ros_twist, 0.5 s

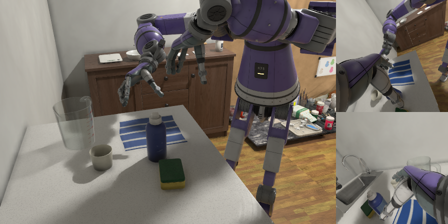R 514 -256 163, 52 66 -54, 81 -59 6, 96, tips 15 -12 123, 21 106 124, 4 106 125, -13 107 122. L 508 -99 257, 0 0 -100, 41 91 0, 96, tips 15 12 123, 21 -106 124, 4 -106 125, -13 -107 122. Camera 1200 234 522, -77 -45 -44, -50 87 -3

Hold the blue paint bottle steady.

right_twist: {linear: {x: 0.046, y: 0.071, z: -0.112}, angular: {x: 0.31, y: -0.13, z: -0.18}}
right_gripper: {position: 0.096}
right_thumb: {thumb_x: 0.000, thumb_y: 0.000, thumb_z: 0.000}
right_index: {index_x: 0.000, index_y: 0.000, index_z: 0.000}
right_middle: {middle_x: 0.000, middle_y: 0.000, middle_z: 0.000}
right_ring: {ring_x: 0.000, ring_y: 0.000, ring_z: 0.000}
left_twist: {linear: {x: 0.000, y: 0.000, z: 0.000}, angular: {x: 0.00, y: 0.00, z: 0.00}}
left_gripper: {position: 0.096}
left_thumb: {thumb_x: 0.000, thumb_y: 0.000, thumb_z: 0.000}
left_index: {index_x: 0.000, index_y: 0.000, index_z: 0.000}
left_middle: {middle_x: 0.000, middle_y: 0.000, middle_z: 0.000}
left_ring: {ring_x: 0.000, ring_y: 0.000, ring_z: 0.000}
